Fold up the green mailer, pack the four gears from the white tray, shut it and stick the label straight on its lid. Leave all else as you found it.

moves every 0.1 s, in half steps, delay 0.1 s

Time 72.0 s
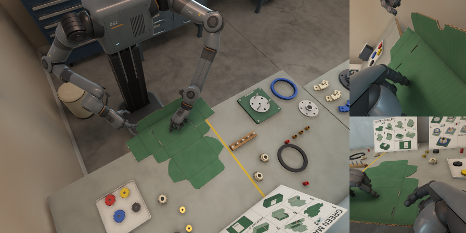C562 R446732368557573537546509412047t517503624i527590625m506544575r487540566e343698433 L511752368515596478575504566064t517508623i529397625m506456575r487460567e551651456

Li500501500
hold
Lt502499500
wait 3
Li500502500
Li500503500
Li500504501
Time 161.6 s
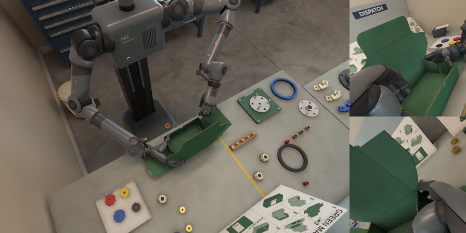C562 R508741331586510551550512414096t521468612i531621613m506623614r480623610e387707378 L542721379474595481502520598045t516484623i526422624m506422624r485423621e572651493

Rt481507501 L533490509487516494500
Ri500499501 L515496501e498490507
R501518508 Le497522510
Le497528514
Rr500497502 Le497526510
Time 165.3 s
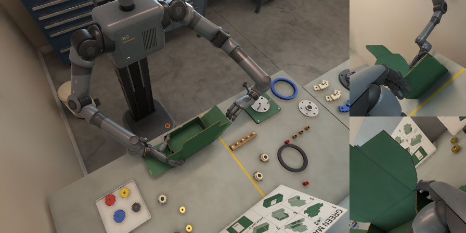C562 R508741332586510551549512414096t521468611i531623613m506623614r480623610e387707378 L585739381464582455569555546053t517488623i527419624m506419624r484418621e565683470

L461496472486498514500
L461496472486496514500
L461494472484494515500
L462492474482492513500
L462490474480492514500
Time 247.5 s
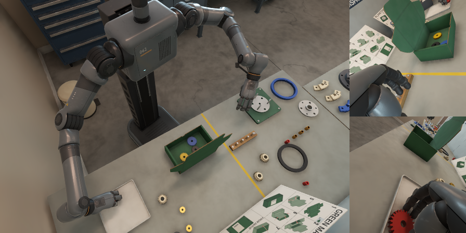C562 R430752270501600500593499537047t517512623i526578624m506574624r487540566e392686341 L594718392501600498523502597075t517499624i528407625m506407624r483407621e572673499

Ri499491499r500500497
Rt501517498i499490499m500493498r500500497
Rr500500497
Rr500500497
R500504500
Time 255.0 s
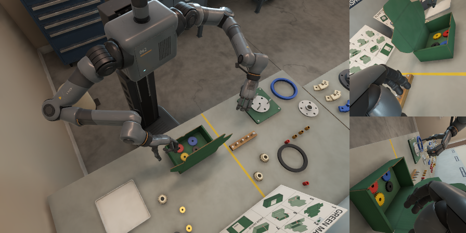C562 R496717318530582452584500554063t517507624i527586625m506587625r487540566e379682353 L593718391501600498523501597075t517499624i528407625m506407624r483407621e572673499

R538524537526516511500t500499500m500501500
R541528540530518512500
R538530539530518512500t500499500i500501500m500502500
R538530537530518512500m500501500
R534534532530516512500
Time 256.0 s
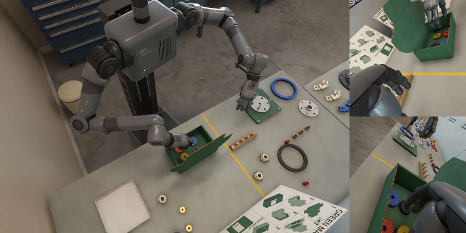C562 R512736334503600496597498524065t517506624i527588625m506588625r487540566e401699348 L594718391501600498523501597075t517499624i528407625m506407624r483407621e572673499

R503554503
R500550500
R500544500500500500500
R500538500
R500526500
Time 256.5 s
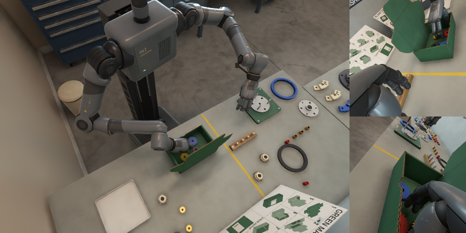C562 R513749334501600500598499522065t517506624i527588625m506588625r487540566e404702351 L593718392501600498523501597075t517499624i528407625m506407624r483407621e572673499

R500512500
hold
hold
Rt500503500i500497500m500495500
R500500500
Rt500504500i500497500m500495500
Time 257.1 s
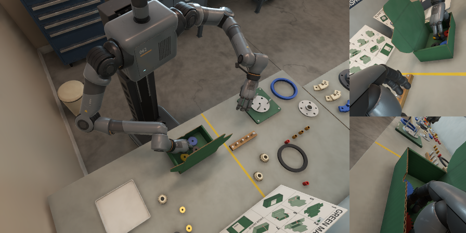C562 R513752334501600500598499522064t517506624i527587625m506587625r487540566e404703351 L594718391501600498523501597075t517499624i528407625m506407624r483407621e572673499

Rt500503500i500497500m500495500
Rt500503500i500496500m500495500
Rt500503500m500495500
Rt500504500i500496500m500495500
Ri500495500m500495500
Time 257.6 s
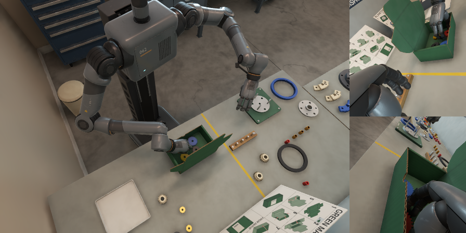C562 R513752334501600500598499522053t517511624i527582625m506579625r487540566e404703351 L594718391501600498523501597075t517499624i528407625m506407624r483407621e572673499

Rt500504500i500495500m500495500
Rt500504500i499494500m500495500
Rt500499500i500500499m500495500
Rm500495500
Rt500501500i500498500m500499500
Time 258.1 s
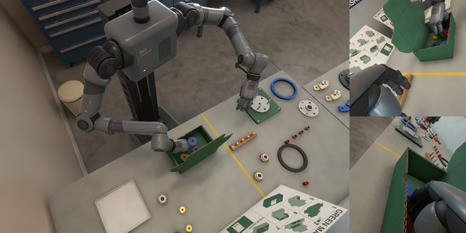C562 R513752334501600500598499522045t516513624i526578625m506572625r487540566e404703351 L594718391501600498523501597075t517499624i528407625m506407624r483407621e572673499

Rt501509499i500495500m500498499r500500499
Rt501516498i499492499m500496498r500500497
Rt501519497i499491498m500493497
R500498500t501517498i499491499r500500497
R502496499t502516498i499489499m500493499r500500497
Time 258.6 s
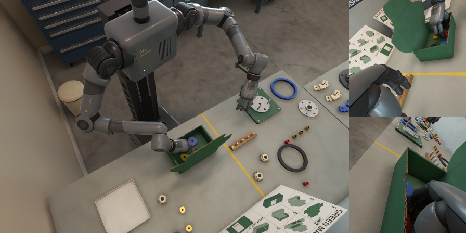C562 R513752334501600500598499522040t516516623i526577624m506569624r487540564e404703351 L594718391501600498523501597075t517499624i528407625m506407624r483407621e572673499

R503496497t502512499m500497500r500500497
R503500497t502509499i499490499m500498500r500500497
R501502497r500500497
R501502497
R501502497t500505500i500495500m500499500
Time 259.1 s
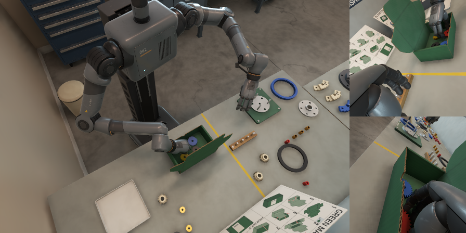C562 R513752334501600500598499522038t517517624i526576625m506566624r487540560e405703351 L594718391501600498523501597075t517499624i528407625m506407624r483407621e572673499

Rt499500500i500499500m500499500r500500502
Rt500499500i500501500m500501500r500500502
Rt500499500i500502500m500502500
Rt500499500i500503500m500503500
Rt500498500i500503500m500503500
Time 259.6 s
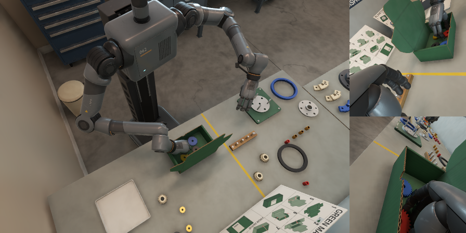C562 R514752333501600500598499522041t516514624i526577625m506568624r487540560e405703351 L594718391501600498523501597075t517499624i528407625m506407624r483407621e572673499

Rt500493499i501509499m500513500r500500502
Rt501489500i501515499m500519500r500500504
Rt501492500i501511499r500500505
Ri500503500
Ri500497500r500500502
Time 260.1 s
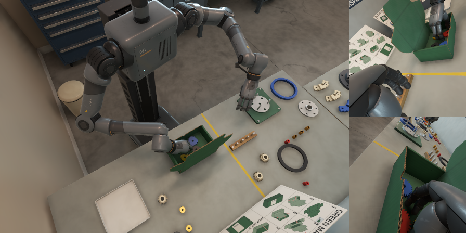C562 R514752333501600500598499522067t517505624i528591624m506586624r487540564e405703351 L594718391501600498523501597075t517499624i528407625m506407624r483407621e572673499

Rr500500501
R500482500t500501500r500500501
R499454498
R499430496
R496422495
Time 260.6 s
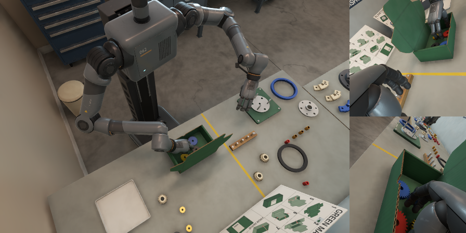C562 R514748333501600500598499522067t517505624i527589624m506588624r487540567e405702350 L594718391501600498523501597075t517499624i528407625m506407624r483407621e572673499

R489422489e494484483
R479424480e488482485
R467432470495498498500t500501500i500499500m500499500
R452444458485492495500
R441458448477488492500t500502500i500498500
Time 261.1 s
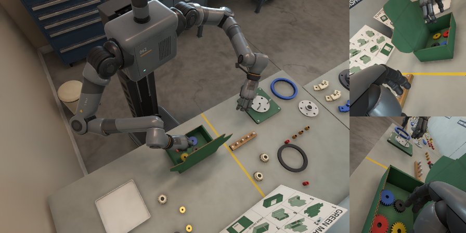C562 R509727329502600498597498522067t517505624i527588624m506588624r487540567e401697345 L594718392500600498523501597075t517499624i528407625m506407624r483407621e572673499

R436468439474486489500t500507500i500495500m500497500r500500499
R446480450479490491500t500502500i500498500m500499500r500499500
R474492476t500499500i500501500r500500501
Ri500502500r500500501
hold
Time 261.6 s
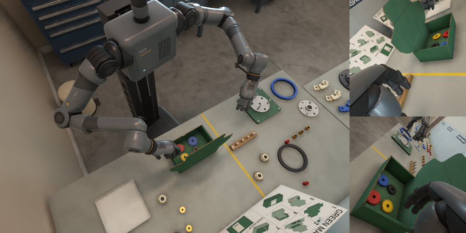C562 R496720317510598481595496531061t517508624i527585624m506586624r487540567e388689348 L593718391501600498523501597075t517499624i528407625m506407624r483407621e572673499

R502500499
B497500495
B487500481
R496500501 B473501461
L493496503 B463502443
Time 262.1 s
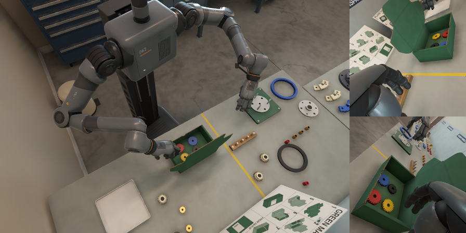C562 R494720317509598482595497530063t517507624i527586624m506586624r487540567e386689350 L592719391500600499524501597075t517499624i528407625m506407624r483407621e571673499

R488494507 L489492504 B461503438
B466502447
B477501465
L511508496 B490501486
R515504494 L514508497
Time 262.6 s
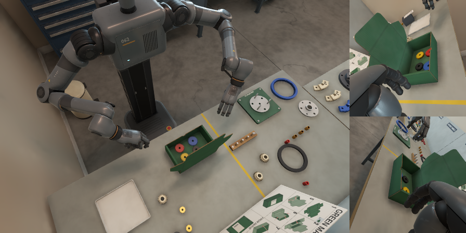C562 R459719328507598479599496512063t517507624i527586624m506586624r487540567e360689379 L568717383501600498541501591075t517499624i528407625m506407624r483407621e569673492

hold
hold
L494496502
hold
R500500500
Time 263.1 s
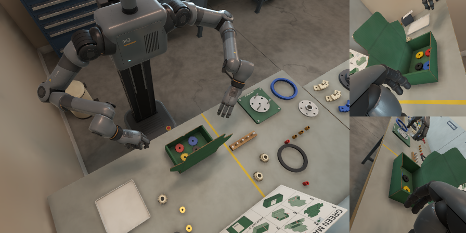C562 R460720328506598480599496512063t517507624i527586624m506586624r487540567e360689379 L570718382500600498541501591075t517499624i528407625m506407624r483407621e569673492

hold
hold
hold
B500500500
Rt500498500i500503501m500494499
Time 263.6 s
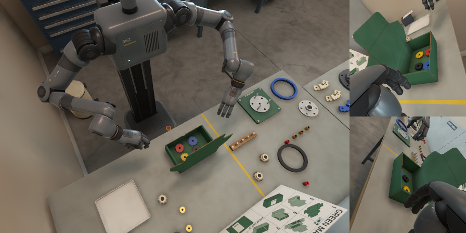C562 R460720328506598480599496512063t517507624i527586624m506586624r487540567e360689379 L570718382500600498541501591075t517499624i528407625m506407624r483407621e569673492

Rt500491500i501509501m500475489
Rt500486500i501515500m500463471
Rt500483498i501514498m500467458
Rm500482467
Ri500504499
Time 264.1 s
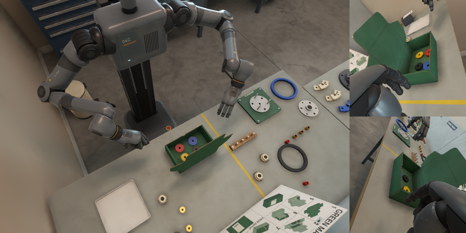C562 R460720328506598480599496512066t517493623i529601625m506549596r487540567e360689379 L570718382500600498541501591075t517499624i528407625m506407624r483407621e569673492

Rm500498493
Rm500500495
hold
hold
Lt500503500i500497500m500512497r500506499
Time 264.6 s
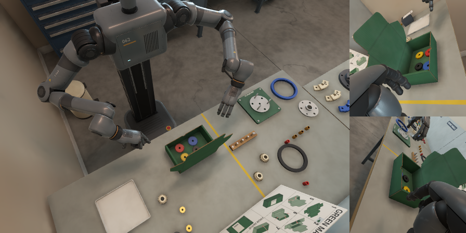C562 R460720328506598480599496512071t517487622i529605624m506544575r487540567e360689379 L570718382500600498541501591075t517499624i528407625m506407624r483407621e569673492

Lt500508500i501492500m500535484r502528492
Lt500511499i501489500m500542466r504548470
Lt501510498i501491499m500533456r503543454
Lr501523456
Lt500503499
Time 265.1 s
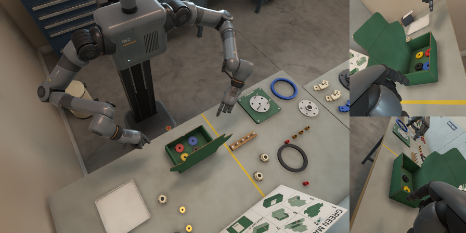C562 R460720328506598480599496512071t517487622i529605624m506544575r487540567e360689379 L570718382500600498541501591070t517511623i529395624m506454584r487458583e569673492

Lm500501495r500500491
Lr500500497
hold
hold
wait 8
R515496494493492494500t500502501i500498501 L496496489490508495500t500499500i500501500
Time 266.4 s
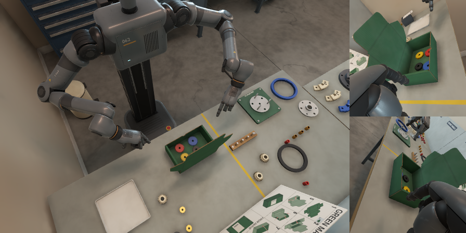C562 R460720328506598480599496512071t517487622i529605624m506544575r487540567e360689379 L570718382500600498541501591071t517513622i529395624m506456575r487460567e569673492

R530490489486486486500t500506502i499494502m500500498r500500498 L491492476479516489500t500498501i500502501
R537488486485484484500t500502501i500498501m500500499r500500499 L489490470474520489500
R535490486485482484500t500508502i499492502m500500498r500500498 L489488472474522489500t500498501i500502501
R535490486485482482500t500499500i500501500m500500501r500500501 L489490472474522489500
R535490486485482482500t500499500i500502499 L489490472473520487500
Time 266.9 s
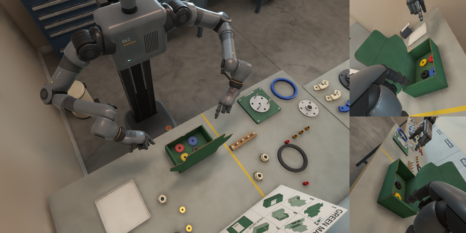C562 R468717324521593470596487526061t517493624i528597626m506544573r487540565e363691378 L568716375507597479556514582068t517511623i529397625m506456575r487460567e568676492

R537490484485482484500 L489490472473520487500
R537490486485482484500t500499500i500503499 L489490472474520489500t500498500i500502500
R535490486485482482500t500505501i500499500m500500499r500500499 L491492471474520489500t500495501i500504501
R535490485483484483500t500502501i500502499m500500501r500501500 L491492471474520489500t500498501i500502500
R535490485483484483500t500505501i500501500m500500499r500500499 L489492472474520489500t500496501i500504501
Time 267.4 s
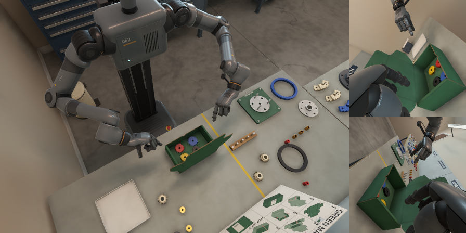C562 R479714320540584463587478544060t517493623i528595627m506544574r487540566e368693375 L565713367512588454572524565063t517507623i528401625m506456575r487460567e566681490

R537490486485482484500t500499500i501505498m500500501r500500501 L489492472474520489500t500501500i500500499
R537490486485482484500t500501500i500503499 L491492471474520489500t500499500i500502500
R537490484485482484500t500504501i500497501m500500498r500500498 L491494471476522488500t500495501i500506501m500500498r500499498
R537490484485482484500t500499500i500502499m500501500r500500499 L491494471475522486500t499500500i500501500m500501500r500499500
R535490485485482484500t500502501i500500499m500500499 L491492471473520487500t500498500i500504500m500501500
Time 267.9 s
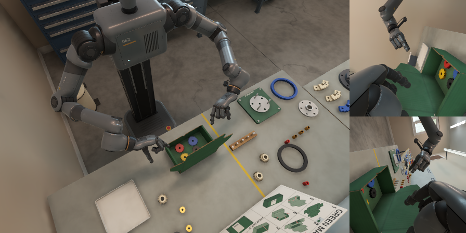C562 R489711316558571459575474561056t517496624i528594627m506544574r487540566e374696371 L563710359510573433586528543056t517503624i528406626m506456574r487459566e564687486

R535490485485482482500t500499499i501505498m500500501r500500501 L491492471474520489500t500501499i500497499m500500501r500500501
R536490482485484484500i500502499r500500501 L494494468477520490500t500497500i500501500
R540496470490490491500t500503500i500498500r500501500 L509496456484512493500t500501499i500498499
R544500458497496497500t500500499i500499500r500500501 L522500445t500498500i500503500
R542500452t500503500i500498500r500499500 L525502441500502500500t500501500i500499500
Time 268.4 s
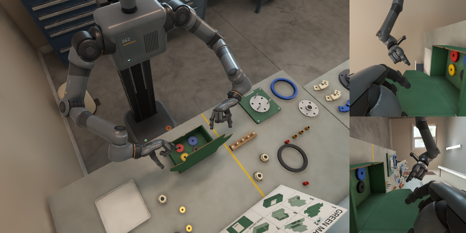C562 R500709310571558460563473573056t517497624i528596625m506544574r487541566e384698366 L562708348504558419593528524055t517503624i528406625m506456575r487459566e561693477

R537500456502498499500t500508501i500492501m500500498r500500498 L522502446
R531500463t500499500i500500499m500500501r500500501 L521498455i500498500
R525500469t500499499i500500499m500500501r500500501 L516498464500502500500t500498500i500502500
R517498483t500500499i500501500m500500501r500500501 L508498477500500500500
R507500495501502497500t500508501i500494501m500500498r500500498 L501500491499496503500t500493501i500507501m500500498r500500498
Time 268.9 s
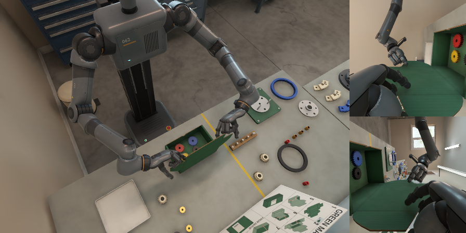C562 R509709299572559462562472573053t517499624i528593625m506544575r487540567e397696358 L568708336502558419593528523055t517502624i528406625m506456575r487459566e563692462

R501500504503504497500t500501500i500499500m500499500r500500499 L496502501t500498500i500502500m500500501r500501500
R502500506503506497500t500504501i500495500m500500499 L494500502497496503500t500499500i500502500m500501500
R504500505501504497500t500499499i500502499m500500501r500500501 L494498500497496503500t500495500i500505500m500500498r500500499
R504500505501504497500t500502500i500497500 L495500498498496505500t500492500i499508500m500500497r500500497
R503500503502504495500 L495500498500496504500t500499499i500502499m500500501r500500501
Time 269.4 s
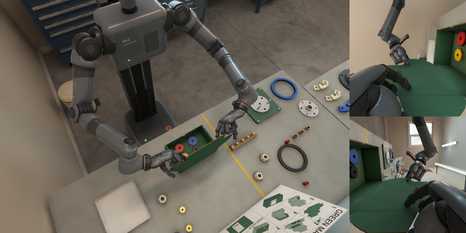C562 R510709300572557461564469571046t517504624i527590625m506544574r487540566e397697359 L566708335503557418592531525046t517497624i527412626m506456573r487460565e562693462

R501500504502504495500t500502500i500496500 L496500500499496503500t500499499i500502499
R502500506503504497500t500507500i499492500m500500498r500500498 L494500500497496503500i500501500m500500502r500500502
R502500506503506497500t500502500i500497500m500500501r500500501 L494500500498494505500t500490500i499510500m500500498r500499498
R501502508504518499500t500502500i500497500m500500501r500500501 L490500502500482504500t501483500i499516499m500500497r500500497
R501502513504530499500t500501500i500498500m500500501r500500501 L487500505500470504500i499515498m500500497r500500497e497504542
